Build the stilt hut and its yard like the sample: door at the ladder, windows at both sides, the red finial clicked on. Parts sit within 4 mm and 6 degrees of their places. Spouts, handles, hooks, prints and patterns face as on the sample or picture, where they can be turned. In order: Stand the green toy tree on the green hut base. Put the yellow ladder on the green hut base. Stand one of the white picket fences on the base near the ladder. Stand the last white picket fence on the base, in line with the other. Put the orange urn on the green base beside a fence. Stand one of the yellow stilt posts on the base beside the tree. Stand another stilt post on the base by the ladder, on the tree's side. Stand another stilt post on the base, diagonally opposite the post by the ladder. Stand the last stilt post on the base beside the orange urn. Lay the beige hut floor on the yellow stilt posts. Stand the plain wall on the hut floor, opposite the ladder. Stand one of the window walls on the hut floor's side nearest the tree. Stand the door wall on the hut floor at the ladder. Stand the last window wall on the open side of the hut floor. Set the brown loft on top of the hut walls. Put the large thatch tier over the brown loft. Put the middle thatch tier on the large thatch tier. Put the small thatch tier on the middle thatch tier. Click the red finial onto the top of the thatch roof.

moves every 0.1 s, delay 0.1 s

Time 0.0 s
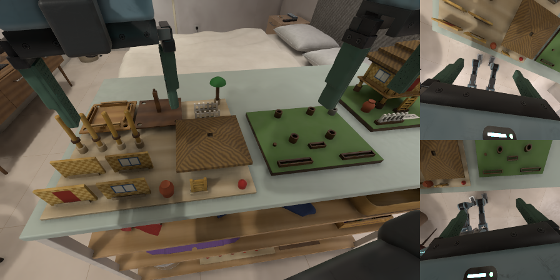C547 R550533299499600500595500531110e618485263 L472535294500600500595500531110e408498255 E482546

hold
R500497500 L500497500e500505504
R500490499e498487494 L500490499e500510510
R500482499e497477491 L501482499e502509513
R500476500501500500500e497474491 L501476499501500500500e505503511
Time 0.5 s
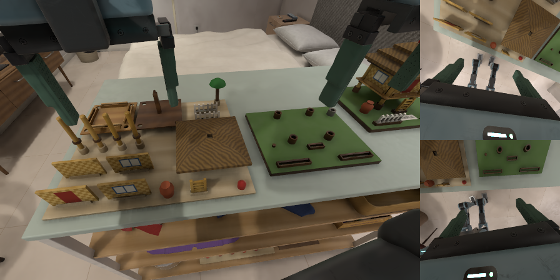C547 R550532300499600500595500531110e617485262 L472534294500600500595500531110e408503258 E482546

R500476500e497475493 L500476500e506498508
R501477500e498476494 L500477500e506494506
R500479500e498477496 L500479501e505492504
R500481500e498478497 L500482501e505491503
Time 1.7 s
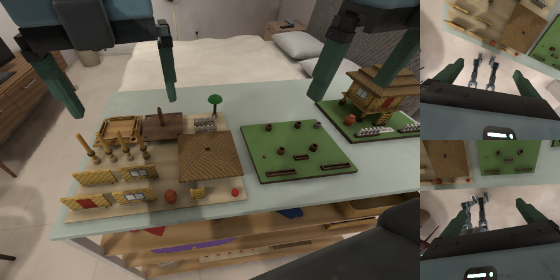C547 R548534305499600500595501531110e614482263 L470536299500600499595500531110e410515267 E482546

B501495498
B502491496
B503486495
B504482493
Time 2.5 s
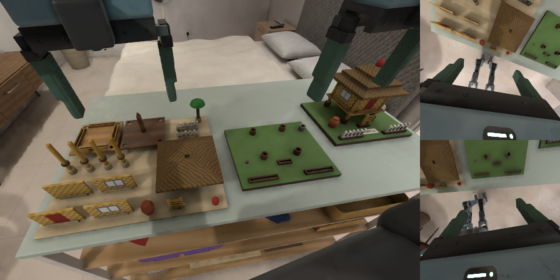C547 R549533305499600500595501531110e612482263 L471536299500600500595500531110e409515266 E482546

L500500500 B507466488
B508464487
B508464486
B508463486
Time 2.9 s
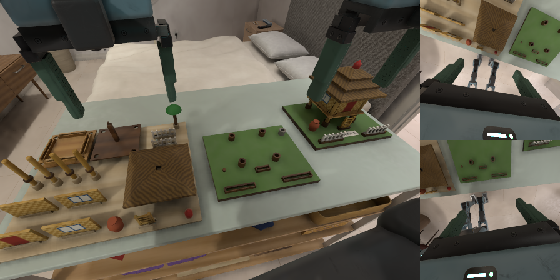C547 R548533305499600500595501531110e612482263 L470536299500600500595500531110e408515265 E482546

B508463486
B508464486
B508465486
B507467488
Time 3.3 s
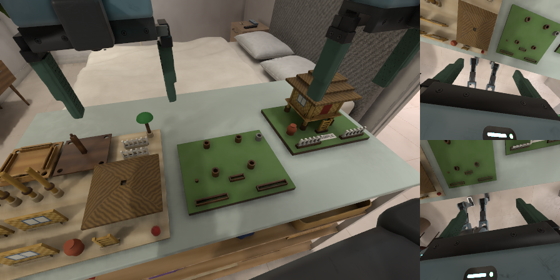C547 R548533305499600500595501531110e612482263 L470536299500600499595500531110e408515265 E482546

B507469489
B506473489
B505476490
B505479492
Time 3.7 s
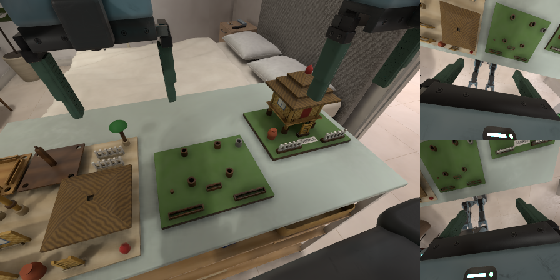C547 R548534305499600500595501531110e612482263 L470536299500600499595500531110e408515266 E482546

B504483494
B503488495
B502493497
B501497499
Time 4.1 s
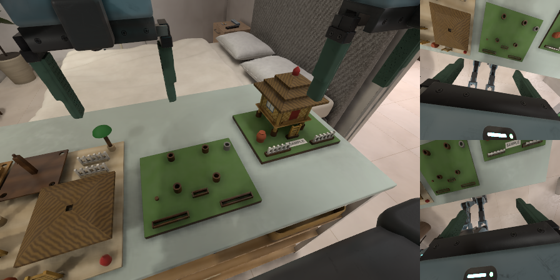C547 R548534305499600500595501531110e613482263 L470536299500600499595500531110e410515267 E482546

hold
hold
hold
hold
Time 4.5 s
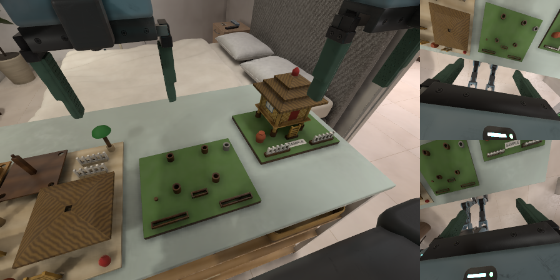C547 R548533305499600500595501531110e614482263 L470536299500600499595500531110e410515267 E482546

E501500
E517503
E545507
E576512
E595515
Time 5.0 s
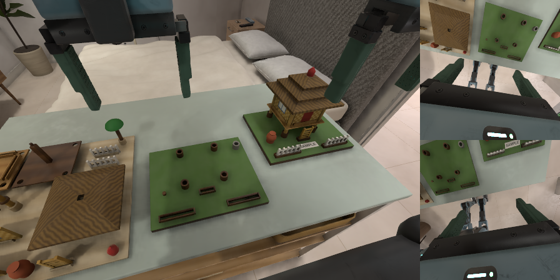C548 R556533299499600500598501521110e617481251 L478535302500600499598500521110e415515276 E488547

E594515
E571512
hold
hold
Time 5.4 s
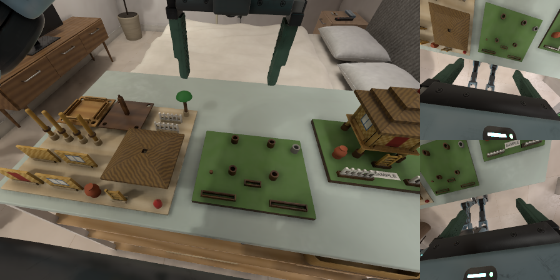C551 R579532273499600500598501483110e617480206 L508534305500600499598500482110e440513306 E510551

hold
hold
hold
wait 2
R505504503500500500460 L498505507501501500462e493496499
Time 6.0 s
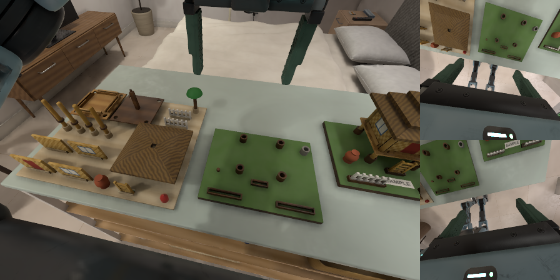C552 R580532272499600500598501481110e617480204 L509534305500600499598500480110e441513307 E511551

R511509507500500500460 L495510515503502499500e485495499
R519515512500501500460 L492517524505503498500e478493498
R525519516500501500460 L490522532506504498500e474490496
R528521517500501499460 L487526539507505497500e472492496
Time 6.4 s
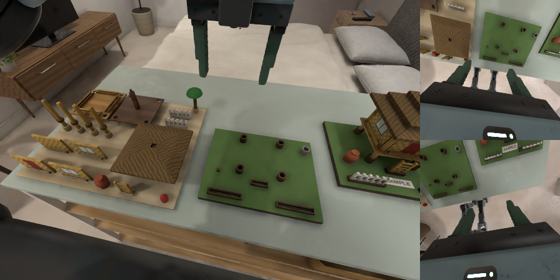C552 R586536276499600500598501480064e619482205 L507539313502600505597499477073e436511306 E512551

R528521517500500499460 L486528541508505497500e474502499
R522518514500500499460 L485529542508505497500
R515513510500500500472 L486529542508505497500
R509507506500500500500 L486529542509505497500
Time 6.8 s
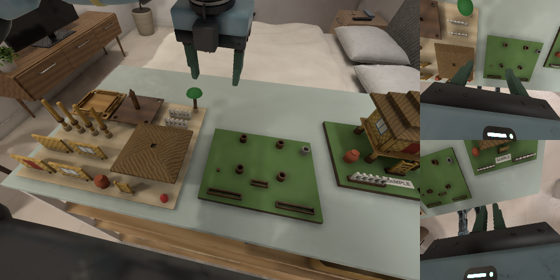C552 R597545282500600500598500480006e622486210 L501552331507599516595498469072e425512306 E511551

R506504503 L486529542509505497500
L487528541508505497500
R500500501 L487529541508505497500
L486529542509506497500
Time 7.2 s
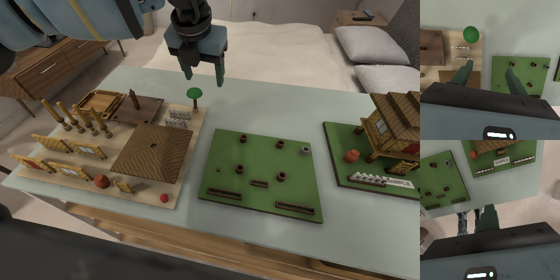C552 R599546284500600500598500480000e623488211 L495565350513595527592498462072e418522307 E512551

R500500500 L486528541509506497500
L487527539508505497500
L489526536507504497500
L492523526506503497500
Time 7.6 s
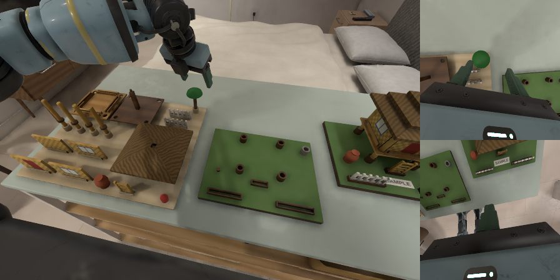C552 R599546284500600500598500480000e623488211 L489577367520591537589500454072e413531308 E512551

L495519515
L498513507e500503500
L500508502501500500500
hold
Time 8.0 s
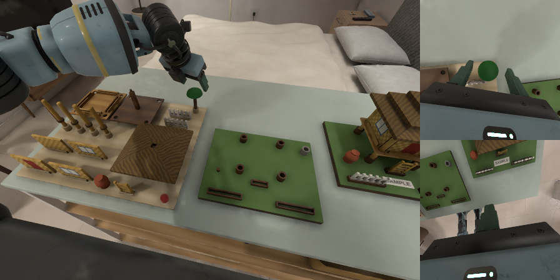C552 R599546284500600500598500480000e623488211 L487585374522589540588500452072e411536308 E512551

hold
hold
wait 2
L500505500
L500512500499500500500
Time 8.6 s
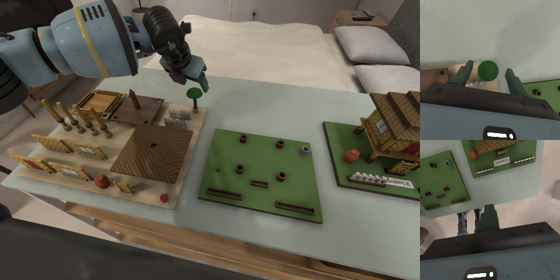C552 R599546284500600500598500480000e623488211 L487586373522589541588500452072e411536308 E511551

L500517500
L500518499
L500515499
L500511500
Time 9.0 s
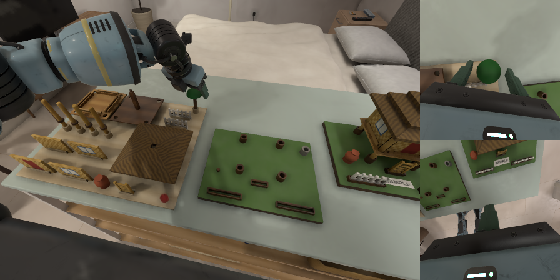C552 R599546284500600500598500480000e623488211 L487593373522589540588500452072e411539308 E511551

L500506500
L500502500
hold
L500500500500500500460
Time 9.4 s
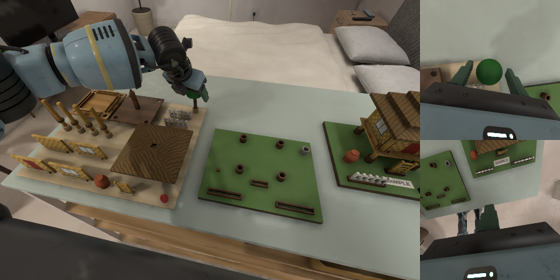C552 R599546284500600500598500480000e623488211 L487595373522589540588500452072e412540308 E511551

L500500500500500500460
L500500500500500500460
L500500500500500500490
L500500500500500500490
L500500500500500500490
L500500500500500500490
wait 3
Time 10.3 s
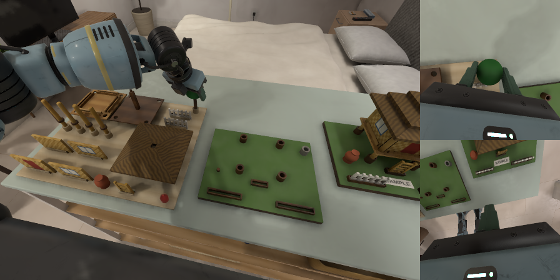C552 R599546284500600500598500480000e623488211 L487595373522589540588500452051e412540308 E512551

hold
L500492500
L500484500
L501478499
L505477497500501500500
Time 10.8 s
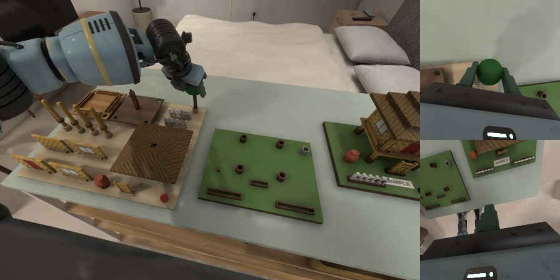C552 R599546284500600500598500480000e623488211 L487590373522589540588500452051e411539308 E512551

L514479493500503500500
L523485487500505500500
L534493481500506500500
L542498476500508500500
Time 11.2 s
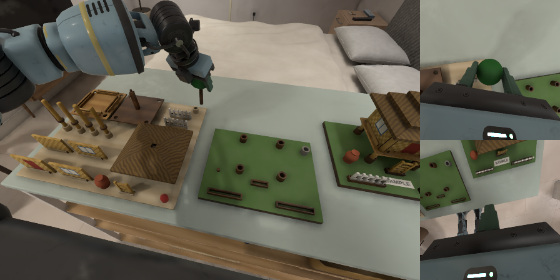C552 R599546284500600500598500480000e623488211 L494582369524589539585500448051e414535308 E511551

L546500473500509500500
L546501473500509500500
L546501473500509500500
L546501474500509500500
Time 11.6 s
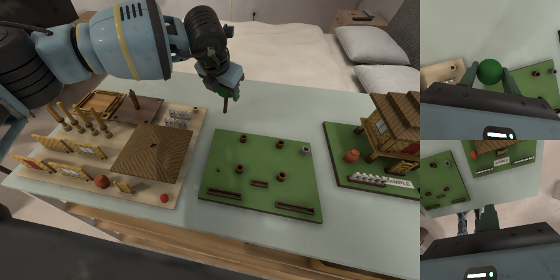C552 R599546284500600500598500480000e623488211 L517583356530589535576500435051e429535311 E511551

L546500473500509500500e534498501
L546500473500509499500e533495499
L546500473500509499500e536499498
L546501473500509500500e537501496
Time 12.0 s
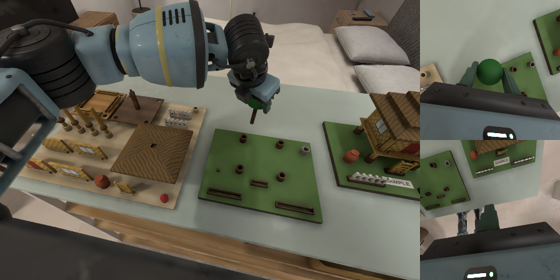C552 R599546284500600500598500480000e623488211 L535583346534589531568500427051e440534311 E511551

L545503473500509500500
L546501473500509499500
L544504474500508499500
L541505476501507500500
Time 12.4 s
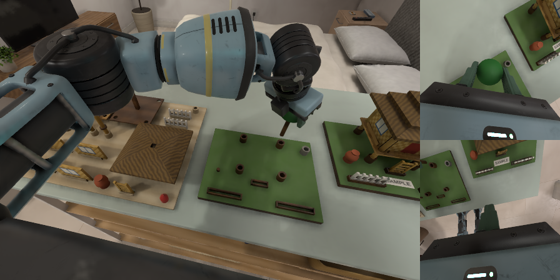C552 R599546284500600500598500480000e623488211 L555583334538589526557499418051e456535308 E511551

L532505481501506500500
L523505486500505500500
L514504492
L508502496500502499500
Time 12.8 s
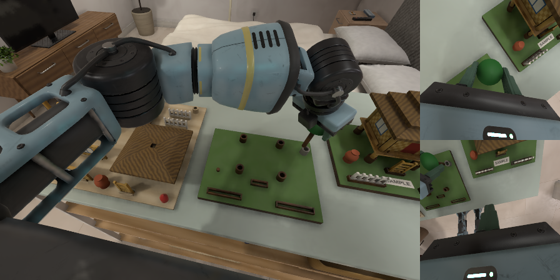C552 R599546284500600500598500480000e623488211 L569586326540589523550500414051e471537303 E511551

hold
L500500500500500500500
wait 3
L500501500
L501502501
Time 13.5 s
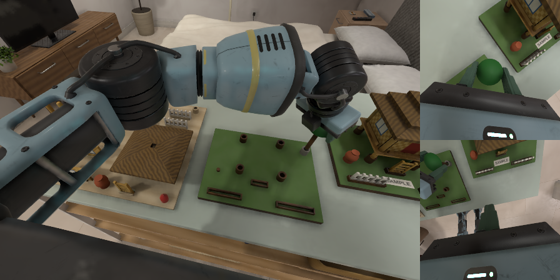C552 R599546284500600500598500480000e623488211 L569586326540589523549500413051e471537303 E511551

L501504502500499499500
L501505502
L500505501
L500505500
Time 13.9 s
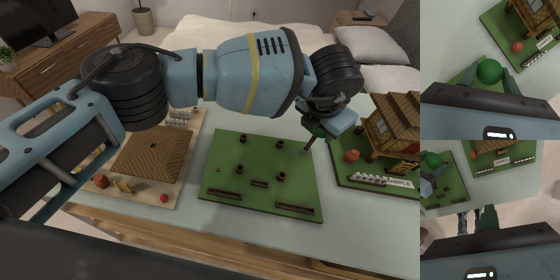C552 R599546284500600500598500480000e623488211 L570588326541588523550499414051e471538303 E511551

L500505499
L500505500
L500505500
L500506500
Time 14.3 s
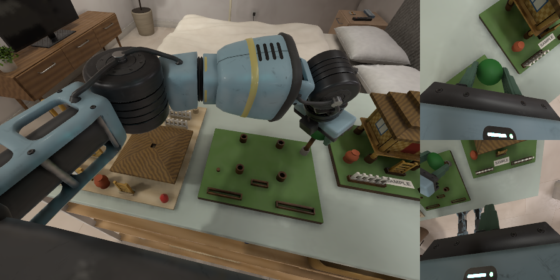C552 R599546284500600500598500480000e623488211 L570590326541588523550499414051e471539303 E511551

L500505500
L500505500
L500505500
L500505500
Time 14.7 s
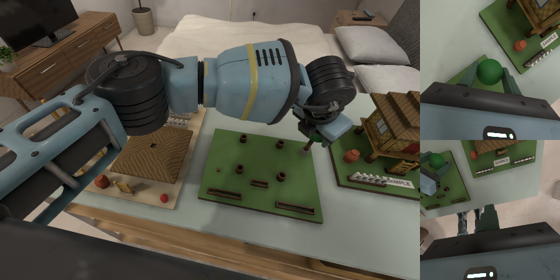C552 R599546284500600500598500480000e623488211 L570592326541588523550499414051e471540303 E511551

L500503500
hold
hold
L500500500
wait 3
